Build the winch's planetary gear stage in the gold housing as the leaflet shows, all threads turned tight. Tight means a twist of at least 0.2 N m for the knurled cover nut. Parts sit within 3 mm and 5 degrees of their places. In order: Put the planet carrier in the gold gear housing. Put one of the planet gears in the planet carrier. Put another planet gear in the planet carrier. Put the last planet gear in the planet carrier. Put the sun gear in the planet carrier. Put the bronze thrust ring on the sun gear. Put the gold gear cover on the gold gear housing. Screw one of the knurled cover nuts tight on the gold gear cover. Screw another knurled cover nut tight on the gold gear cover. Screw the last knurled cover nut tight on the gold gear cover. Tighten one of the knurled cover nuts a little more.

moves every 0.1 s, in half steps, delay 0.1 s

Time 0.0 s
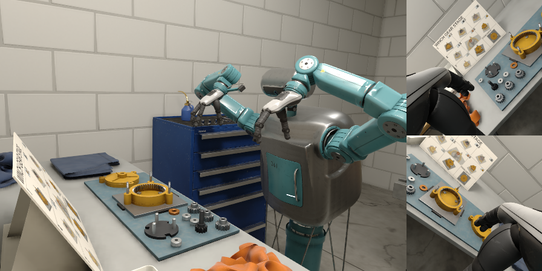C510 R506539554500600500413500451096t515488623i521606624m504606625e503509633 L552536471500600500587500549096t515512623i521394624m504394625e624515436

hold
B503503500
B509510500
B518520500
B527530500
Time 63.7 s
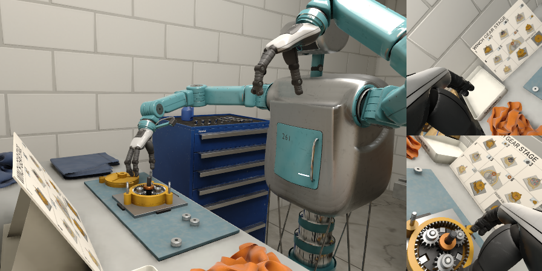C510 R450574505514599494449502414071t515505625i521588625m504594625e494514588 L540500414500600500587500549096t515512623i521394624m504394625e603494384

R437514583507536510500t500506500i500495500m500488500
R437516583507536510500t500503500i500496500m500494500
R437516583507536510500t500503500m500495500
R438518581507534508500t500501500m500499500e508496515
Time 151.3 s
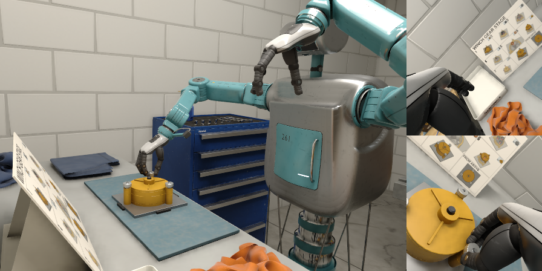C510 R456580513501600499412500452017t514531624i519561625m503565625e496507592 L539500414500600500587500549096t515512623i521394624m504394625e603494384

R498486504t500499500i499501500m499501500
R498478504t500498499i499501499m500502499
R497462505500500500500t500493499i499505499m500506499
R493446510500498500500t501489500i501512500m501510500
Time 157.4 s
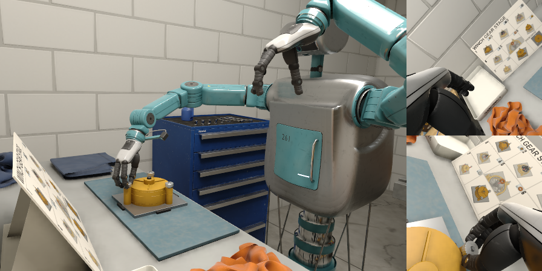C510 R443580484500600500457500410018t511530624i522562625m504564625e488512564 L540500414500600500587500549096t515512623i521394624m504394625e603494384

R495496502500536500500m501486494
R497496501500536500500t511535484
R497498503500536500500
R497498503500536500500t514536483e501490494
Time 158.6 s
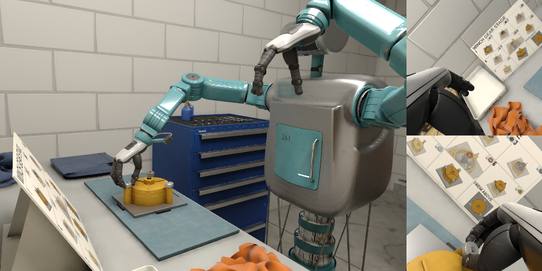C510 R443580483500600499418499442017t511530624i521562625m504564625e489504561 L540500414500600500587500549096t515512623i521394624m504394625e603494384

hold
Rt515536483
R499500502
hold
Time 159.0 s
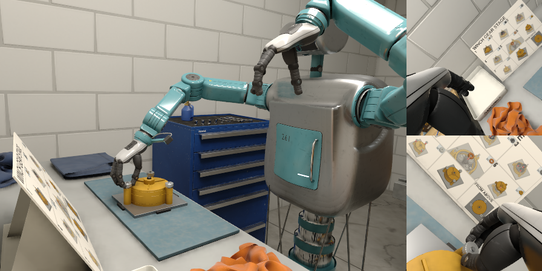C510 R443580483500600498420499440017t513530624i521561625m504564625e489504561 L539500414500600500587500549096t515512623i521394624m504394625e603494384

Rt510528489i499483493m500489495
R498498508t493497502i500497499m500497499
R505494509t490476509i501505501m500504501
R505494509t490475508i501505501m500505501
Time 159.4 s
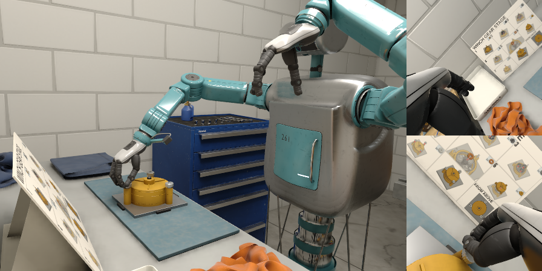C510 R442580482500600498420499441000t527552616i520558624m504561625e488504560 L539500414500600500587500549096t515512623i521394624m504394625e603494384

R502496510t490477507i501505501m500504501
R499498511t490483503i500504500m500503500
R497488505t490487501i500507500m501505500
R500466504t494487500i500513500m500510499
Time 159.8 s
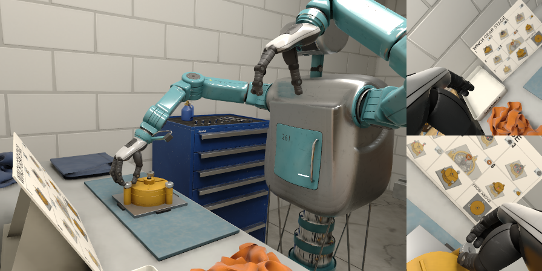C510 R442578483500600498419499441023t517527624i521565625m504567626e489503561 L539500414500600500587500549096t515512623i521394624m504394625e603494384

R501448512t499491501m500508500
R497444540t501496501i500506501e508464544
R492450574t502500500
R490464597t501501500i500499500
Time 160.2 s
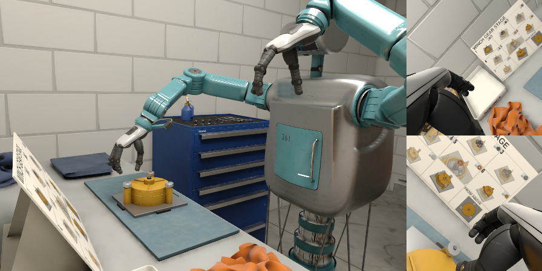C510 R442566492500600498419499441043t514518624i521576626m504575625e490497571 L539500414500600500587500549096t515512623i521394624m504394625e603494384

R491476606503500499500
R489482609
R489484609e529504589
R490484608e535506582 Le501498503
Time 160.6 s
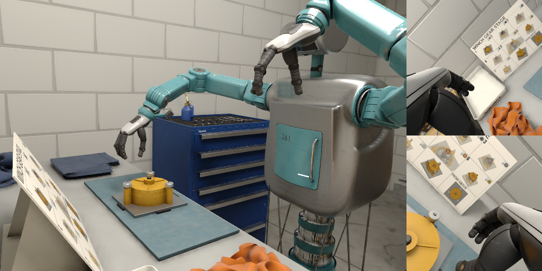C510 R440562512500600499419499441042t515518624i521575625m504575625e494497586 L539500414500600500587500549096t515512623i521394624m504394625e603494384

R490484603e538510575
R491486591503498499500
R491486575
R494490557
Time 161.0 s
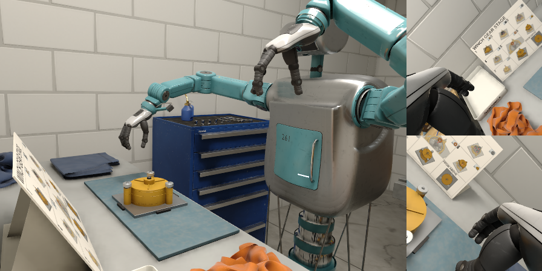C510 R438559532500600500420500440042t515518624i521575625m504575625e502499602 L539500414500600500587500549096t515512623i521394624m504394625e603494384

R495494540
R497498521
hold
hold
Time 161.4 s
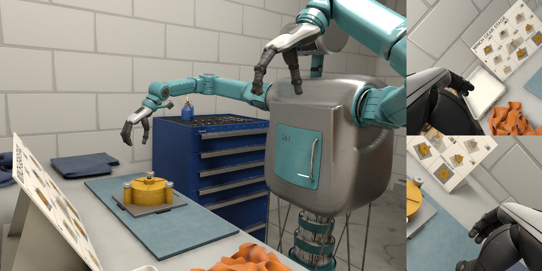C510 R438558540500600500420500440042t515518624i521575625m504575625e506501607 L539500414500600500587500549096t515512623i521394624m504394625e603494384

hold
hold
hold
hold
